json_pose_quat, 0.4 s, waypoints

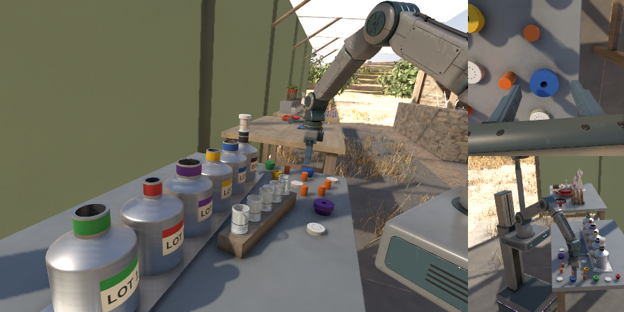R 642 -178 72, 0 0 -100, 58 -81 0, 70. Base. Camera 16 622 338, 79 -55 -27, -56 -83 6
{"arm": {"position": [0.642, -0.178, 0.072], "rotation": [0.001, 0.952, 0.307, 0.001], "gripper": 0.070}, "base": [0.000, 0.000, 0.000]}

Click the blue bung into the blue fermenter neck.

{"arm": {"position": [0.634, -0.180, 0.031], "rotation": [0.001, 0.952, 0.307, 0.002]}}
